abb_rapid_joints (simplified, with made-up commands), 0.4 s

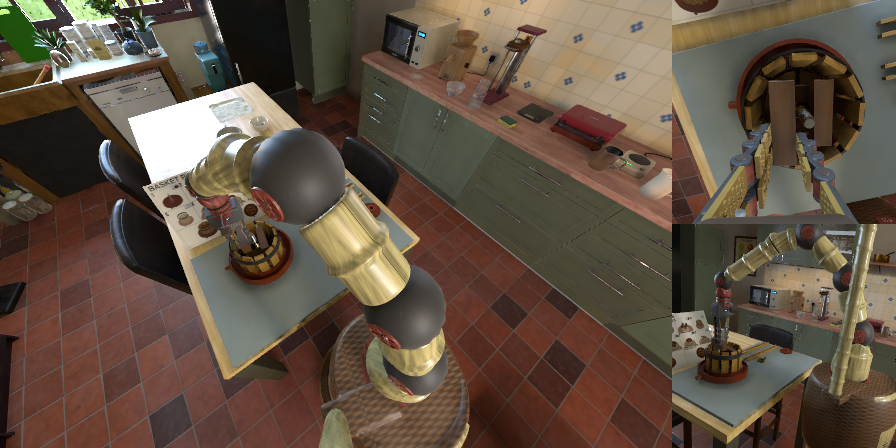R joints -34 21 18 88 0 52 29, 541 343 217, 0 -1 -100, 9 -100 1, 27. Torso joints 356. Base. Camera 46 174 910, 53 -19 -82, -33 -94 1
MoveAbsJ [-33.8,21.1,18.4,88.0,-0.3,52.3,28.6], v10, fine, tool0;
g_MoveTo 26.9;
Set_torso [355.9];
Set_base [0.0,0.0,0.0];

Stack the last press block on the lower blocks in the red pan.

MoveAbsJ [-33.8,22.0,19.9,88.6,-0.2,49.0,28.7], v80, fine, tool0;
g_MoveTo 0.0;
Set_base [0.0,0.1,0.0];
